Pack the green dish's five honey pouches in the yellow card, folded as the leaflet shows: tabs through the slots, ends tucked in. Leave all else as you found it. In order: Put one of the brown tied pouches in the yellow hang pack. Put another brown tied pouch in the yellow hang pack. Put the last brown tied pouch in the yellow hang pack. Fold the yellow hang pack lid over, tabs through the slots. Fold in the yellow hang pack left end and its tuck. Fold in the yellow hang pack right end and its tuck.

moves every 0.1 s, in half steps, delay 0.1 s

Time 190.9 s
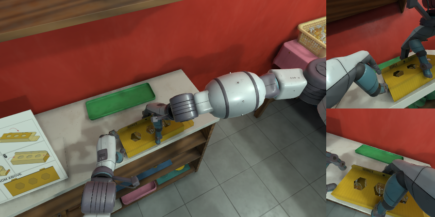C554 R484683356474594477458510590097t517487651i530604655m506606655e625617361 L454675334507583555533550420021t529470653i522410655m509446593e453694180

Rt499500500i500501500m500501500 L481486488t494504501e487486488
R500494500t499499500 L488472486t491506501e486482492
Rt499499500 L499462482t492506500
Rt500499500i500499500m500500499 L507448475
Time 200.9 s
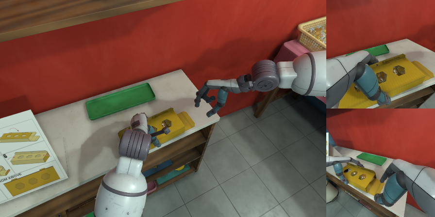C554 R540665370458582461435504576026t522525653i522590655m509554593e690598345 L485682352529594519547504412107t522503653i530366651m506383654e457691221

Lt500484502i500510503m500506500
Lt500479501i500512503m500508500
Lt500481501m500510500
Lt500478500i500508503m500514500
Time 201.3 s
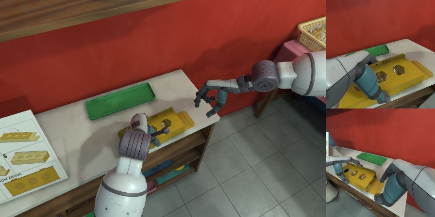C554 R540665369458582461435504576026t522525653i522590655m509554593e690598345 L485682352529594519547504412100t522499654i530375654m506383654e457691221

hold
hold
Lm500511499
hold
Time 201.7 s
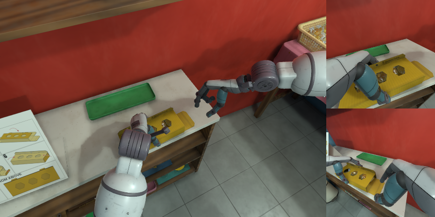C554 R540665369458582461435504576026t522525653i522590655m509554593e690598345 L485682352529594520547504412101t522501653i530373654m506385655e457691221

hold
hold
R483514525 L500490500
R468530549500502500500e455500523 L500480500
R460540563e440504530 L499474502
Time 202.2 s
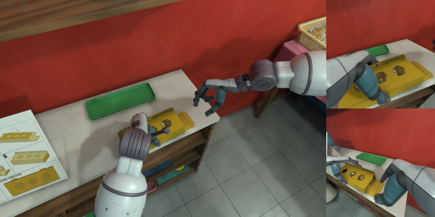C554 R537667374458582461436504577026t522525653i522590655m509554593e686599348 L485680352529594520547504412101t521501653i530374654m505385654e457691222

R463536559e448510526 L499474502
R477520538 L496472502
L492478507500502500500
L476486519500504500500
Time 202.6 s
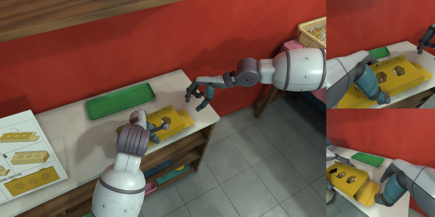C554 R531673382458582460436504577026t522525653i522590655m509554593e678600351 L484676353529594519547504412101t521501653i530374654m505385654e456689225

L463492529500506500500
L470498523
hold
hold
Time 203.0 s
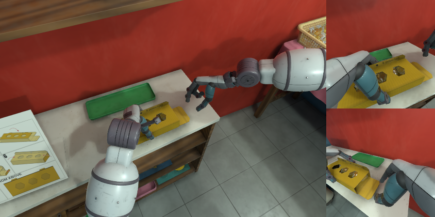C554 R531672382458582461436504577026t522525653i522590655m509554593e679600351 L479675357530594518544503410101t521501653i530374654m505385654e455686227

L501496498
hold
hold
Lt500476500i498507502m502510500
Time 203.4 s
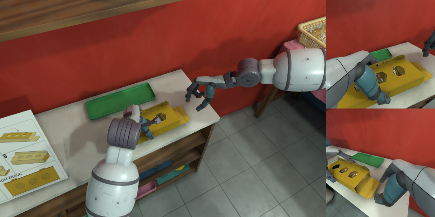C554 R531672382458582461436504577026t522525653i522590655m509554593e679600351 L479675357529594518544504410101t521501653i530374654m505385654e455686227

R500510500
R502532501
R503554500
R501560498e487518508
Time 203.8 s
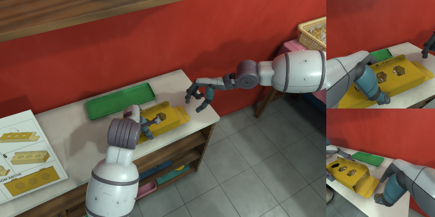C554 R532678382458582461436504577026t522525653i522590655m509554593e678603352 L479675357529594518544504410102t521501653i529372654m506385655e455686227

R494550498e488510506
R486534495e481508508
R478520489e476498509
R472514484
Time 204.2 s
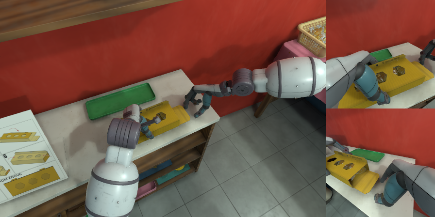C554 R529687381458582461436504577026t522525653i522590655m509554593e674604354 L479675357529594518544503410102t521501653i529372654m506385655e455687227

R470502487 L497500500
R481506488502500501500 L498510499
R490506493508496503500 L503518500
R496496495517492508500 L504522501
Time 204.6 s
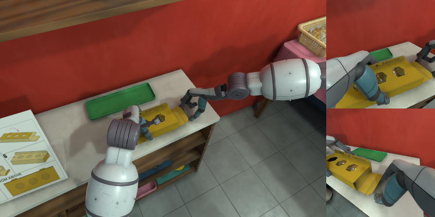C554 R525688379457582462436502577026t522525653i522590654m509554593e671604355 L479677357529594518544504411102t519501653i529372654m506385655e455687226

R496486495527488511500 L504522501t504475501
R496484492534486511500 L503522500
R492486491537486511500 L503520500
R490488490539486512500 L500514500
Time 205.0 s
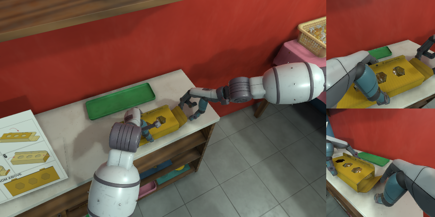C554 R524685378454585475430483570026t522525653i522590654m509554593e674606354 L479681357529594518544504410102t520501653i529372654m507385655e456689225

R489488492539488512500 L500510500
R487486490539492512500 L500508500
R486484492536496509500 L500508500500500500500
R486484492530496510500
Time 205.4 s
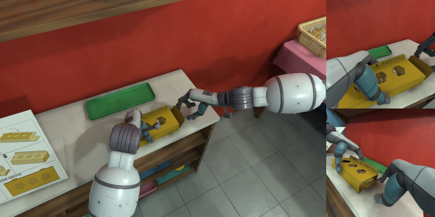C554 R521682377449586495428460557026t522525653i522590655m509554593e679620352 L479682357529594519544504410102t520501653i529372654m507385655e456690224

R483486492521498508500
R485496494
R486500495503500502500i500501501 Lt503475501i500508502m499509499
hold
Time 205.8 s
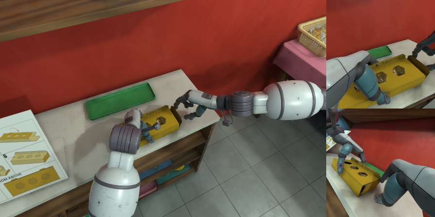C554 R518680376445583505429450551026t522525653i522590655m509554593e680629351 L479682357529594519544504410102t521501653i529372654m507385655e456690223

hold
hold
hold
Ri499499499
R498500499
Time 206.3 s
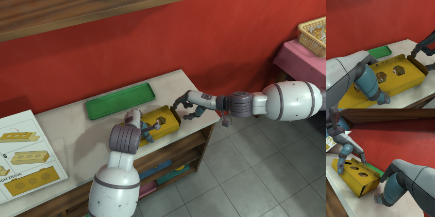C554 R518680376445583505430450550027t522525653i522591655m509554593e680630351 L479682357530594519544504410101t521501653i529374654m507385654e456690224

R493500492
R488500486 Li501505502m499510500
R485502486
R484500491500496500500
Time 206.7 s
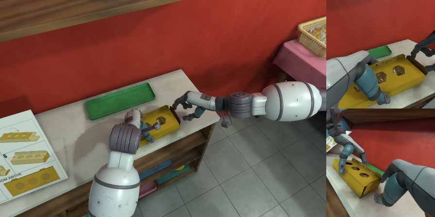C554 R516680374445583505430450550026t522525653i522590655m509554593e678631351 L479682357530594519544504410103t521501653i529370654m507385655e456690224

R487498498500494500500e487482508
R488496496500490500500e488470509
R488494496500486500500i499502500e488466509
R490492497500484500500e490466507
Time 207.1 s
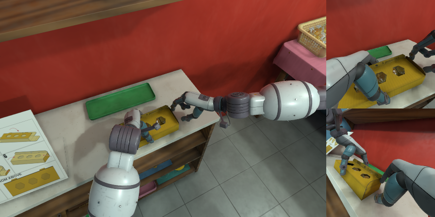C554 R515679374445583504428450548026t522525653i522588654m509554593e677628352 L479682357530594519544504410103t520502653i529370653m506386655e456690223

R490490497500482500500i499504501e487460508
R491492496500484500500i499505501
R489496494500488500500i499506501
R488504496
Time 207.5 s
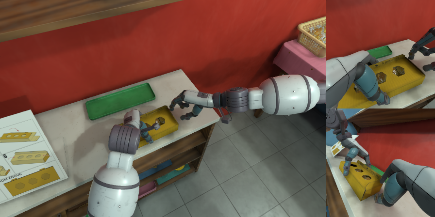C554 R514678373445583498424450541025t522525653i522587654m509554593e675621353 L478682357530594519544504410103t520502653i529370653m506386655e456690223

R486508495i499506501 Lt505474501m500508500
R488510493i499507501
R488512493i499508501
R489514492i498509501
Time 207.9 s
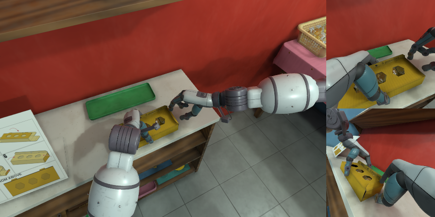C554 R513678373444583498423450540025t522525653i522587654m509554593e674621354 L478682357529594519544504410103t520502653i529370653m505386655e456690223

hold
R489514494i498509501
Ri498509501
hold
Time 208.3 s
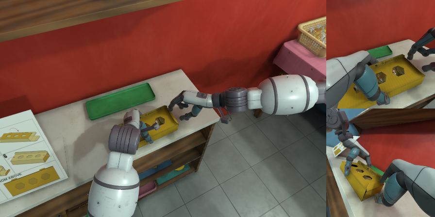C554 R513678373444583498424449540026t522525653i522588654m509554593e674623354 L478682356529594519545504411103t520502653i529370653m505386655e456690223

R489512494i498510501
Lt506474501i500509503
R489512494496496499500i498510501
R490512497485490504500i498510501
R492510501477482508500
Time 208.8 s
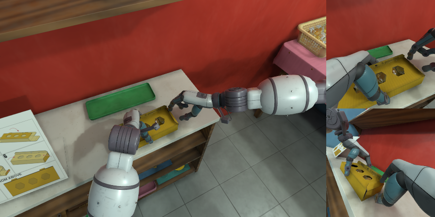C554 R513678373442581494424449540027t522525653i522591655m509554593e674622354 L478682356529594519545504411103t520502653i529370653m505386655e456690223

R492508504474480511500
R493506502473480512500
R495506506474482511500
R498504509478486509500i500499500
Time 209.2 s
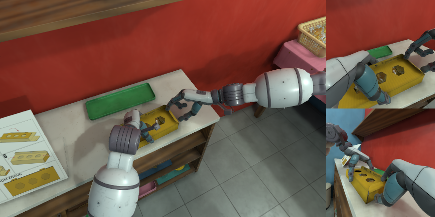C554 R512679373438573472423450539031t522525653i521599655m509554593e667610356 L478682357529594519544504411103t523502653i529370654m505386655e456690223

Ri500496500
R502502501496496502500i501493500 Lt501473500
Ri501493499
Rt500501501
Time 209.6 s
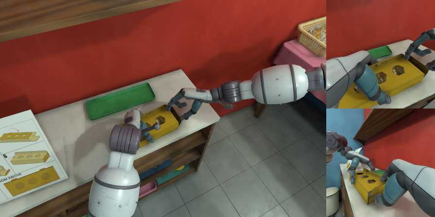C554 R512679373437570465423450539028t522525653i522593655m509554593e665608357 L479682357529594519544505410103t523502653i529370653m505386655e457690223

hold
Ri500499500
hold
Lt500474501
R498500499501504498500t500501500
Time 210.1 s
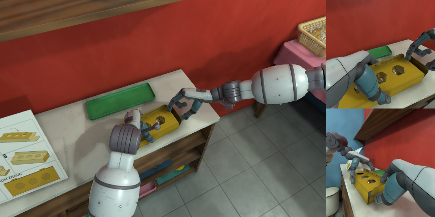C554 R512679373437570465423450539027t521525654i522591655m509554593e665608357 L479682357529594519544505410103t523502653i529370653m505386655e457690223

R498494496504512498500
R498490493506520495500
R500490493506522495500t500501499
R502492491505522496500 Lt499474500
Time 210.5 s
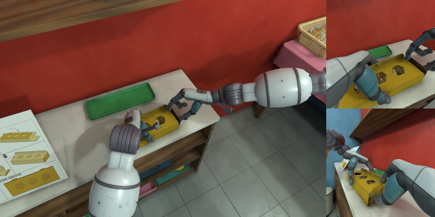C554 R511677372436573475426451546026t521526654i522590655m509554593e671616355 L479682357529594519544504411103t523502653i529370653m505386655e457690223

R505496494505522496500
R507498498505524496500e535610474
R506496499505528496500
R505498496505530496500
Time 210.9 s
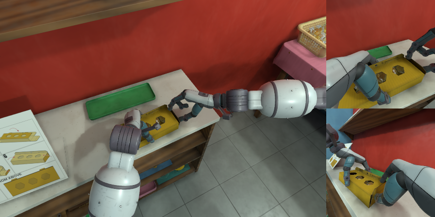C554 R512676372435575487432451554026t521526653i522590655m509554593e677632352 L479682357529594519545504411103t522502653i529370653m505386655e457690223

R505498496505532496500
R502500497506524499500 Lt498474500i501508502m501508499
R500500497
Rt501500501
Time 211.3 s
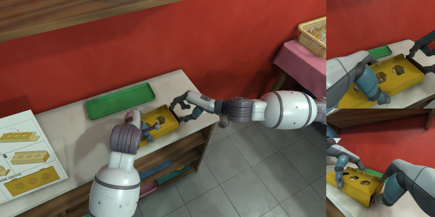C554 R514676372436577501442450565026t521526653i522590655m509554593e679647347 L479682357529594519545504411102t522501653i530372654m506385655e457690223

hold
hold
hold
Rt501499500
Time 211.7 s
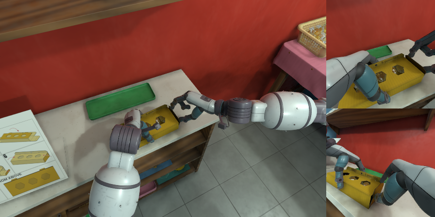C554 R514676372436576502442450565025t521527654i522590655m509554593e679648347 L479682357530594519545504411101t522500653i530372654m506384654e457690224

R497504500 Lt498476501m501511500
hold
hold
Rt500499500
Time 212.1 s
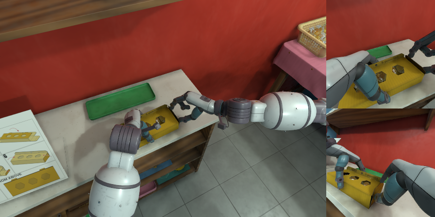C554 R513676372436576502442450564026t522526654i522590655m509554593e679648347 L479682357530594518545504411101t522500653i530373654m506384654e457690224

hold
R498502503
R496502509500496500500t500499499
R494504511500494500500
R497508510500494500500
R499512504498490499500
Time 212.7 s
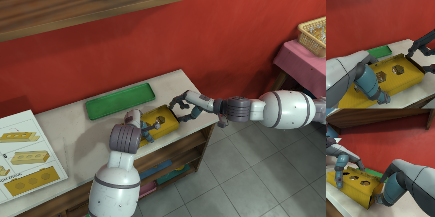C554 R512676373435576500440450563027t522525653i522590655m509554593e678647348 L479682357530594518545504411101t522500653i530373654m506384654e457690224

R501516506498480499500i500499500m500500499
R501516508498472499500t500501501m500500498
R502514511498474499500
R503510510498478499500
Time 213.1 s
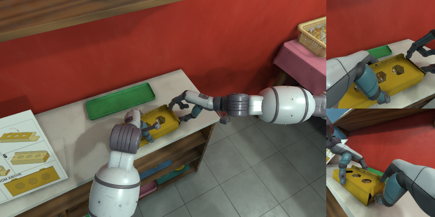C554 R513679374436577490432450553028t521525653i522591655m509554592e678636351 L479682357530594518545503411101t522500653i530373654m506384654e457690224

R504510508501482498500i500499500m500500501
R506512509505490496500
R505514504508498493500
R504516498513508490500m500500501
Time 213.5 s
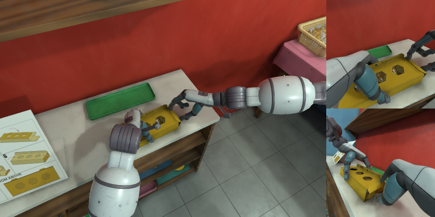C554 R513680375438577485427450546027t521526654i522591655m509554592e676626353 L479682357530594518545504411101t522500653i530373654m506384654e457690224

R502518497514516488500i499497500
R504520495512524487500
R501520498511526488500i499494499
R500520500507520490500
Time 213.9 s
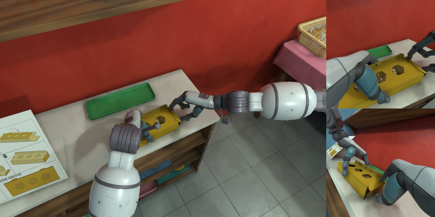C554 R515681374442581499428449547028t521526654i522595655m509554593e678637350 L479682357530594518545504411101t522499654i530372654m506384654e457690224

Ri500492499
Ri501491499
Ri501491499
R496514502i501490499
R494508501498494496500i501489499
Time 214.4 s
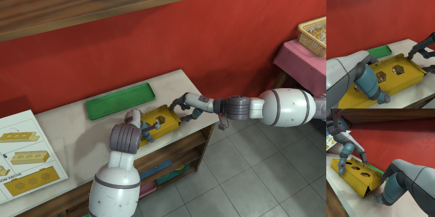C554 R515681375443582507431448551028t521526654i521594655m509554593e678644349 L479682357530594518545504411101t522499654i530372654m506384654e457690224

R493504502496488495500i501489499
R492502501493482500500i501489499
R491502498486478505500
R493506500482480507500i501491499
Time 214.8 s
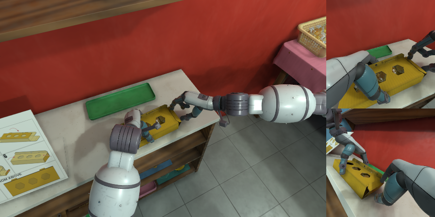C554 R514680375443582502428449547026t521526654i522590655m509554593e678639350 L479682357530594518545503411101t521500654i530372654m506384654e457690224

R493508500482484507500 Lt499476500i499506502
R491510498482488507500i500494499
R491510498484488508500i500496499
R491512498480486510500
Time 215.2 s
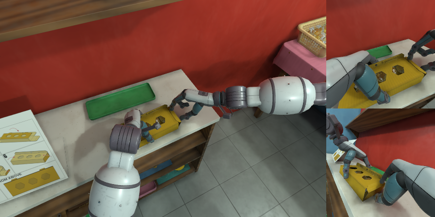C554 R513680375438577485426449545024t521526654i522586654m509554593e674623354 L479682357529594518545504411102t521500653i530371653m506384654e457690224

R494514501477484510500i500499500e439398521
R499514502484488505500i499500500e452432514
R504516501i499501501
R503516500498502496500i499501501
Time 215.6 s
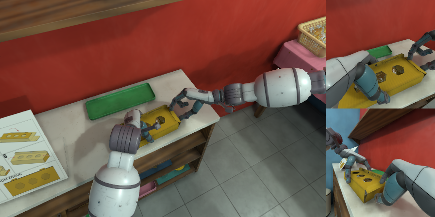C554 R513680375434569471427449544024t521526654i522586654m509554593e667609356 L479682357530594519545504411102t521500653i530371653m506384654e457690224

R506518499502508494500i499501500
R501520496503510492500i499501500
R496518495503510492500
R498516496503510492500i499500500
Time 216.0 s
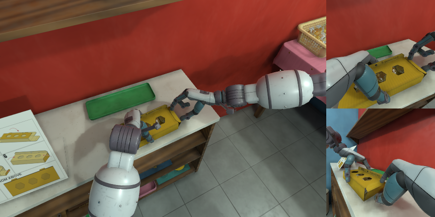C554 R515681375434571476428449547026t521526654i522590655m509554593e673619354 L479682357529594519545504411102t521500653i530370653m506384654e457690224

R498518493503508492500
R494520491502508494500
R496518495502510494500e518602476
R502520501501508496500e514582478
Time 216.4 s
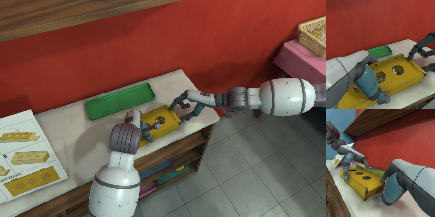C554 R515681375434573483430449550027t521526654i522592655m509554593e679637350 L479682357529594519545504411102t521500653i529371653m506384654e457690224

R500518503499504494500i500497500e503540490
R499516502498502496500e498510499
Ri500496500e496500502
Ri500495500
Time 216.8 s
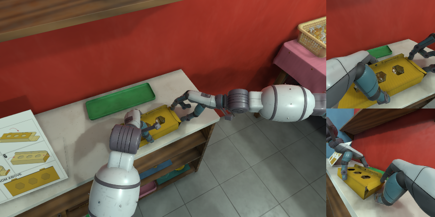C554 R516682375434574486431449551027t521526654i522592655m509554593e680642348 L479682357530594519545504411102t521500653i529371653m506384654e456690224

hold
hold
R494508498495500496500i500494499
R494500498492502501500
R492494497489502504500i500494499
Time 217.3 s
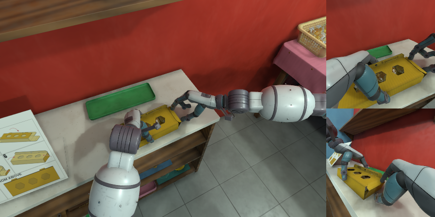C554 R515682375434574486432449552027t521526654i522592655m509554593e680642348 L479682357529594519545504411102t521500653i529371653m506384654e457690224

R492486497487500508500
R489484494487496508500
R491484496490494507500
R494486501494494505500i499500500
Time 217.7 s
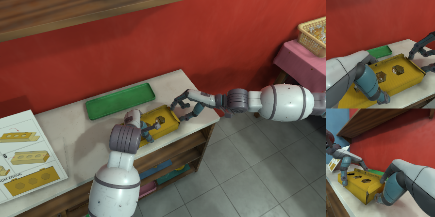C554 R513679374430568478434450556024t521526654i522587654m509554593e679637350 L479682357529594519545504411102t521500653i529371653m506384654e456690224

R501492506i499501500
Ri499502500
Ri499503500
R500500500499500502500 Lt501476500m500511500
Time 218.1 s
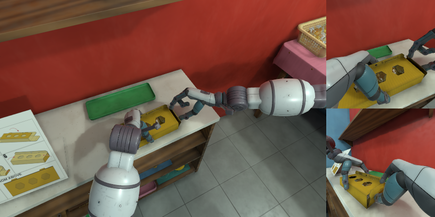C554 R513677374430567476434450556025t521526654i522588654m509554593e678630352 L479682357530594519545504411102t521500653i530371653m506384654e456690224

Ri500502500
hold
Rt500500499 L502506501
hold
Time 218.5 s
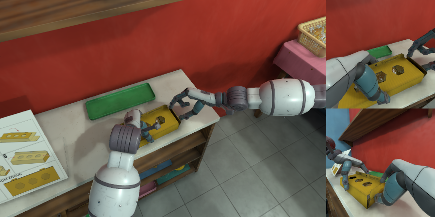C554 R513677374429566475434450556026t521526654i522590654m509554593e678631352 L479682357529594519544504410102t521500653i530371653m506384654e456690224

hold
hold
hold
hold
R500506500500498500500
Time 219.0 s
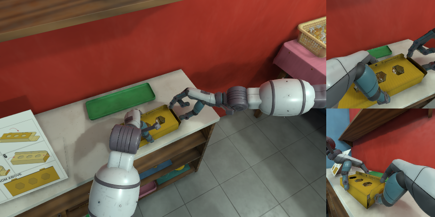C554 R513677374429566475434450556026t521525653i522590654m509554593e678631352 L479682357529594519544504410102t521500653i530371653m506384654e456690224

R500510503500494500500t501500501
R499514504500492500500
R499512504500492500500
R502516504500490497500t500501500
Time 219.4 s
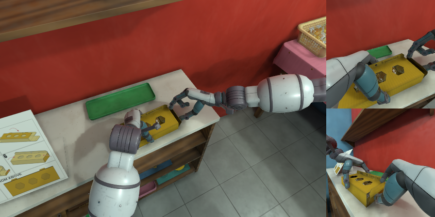C554 R513679374430566473432450553027t521525653i522591654m509554593e674621354 L479682357529594519544504410102t522500653i530371653m506384654e457690224

R504516505500490497500
R502514504501492498500i499499500
R505516504500494500500
R505512504498498499500i500499500
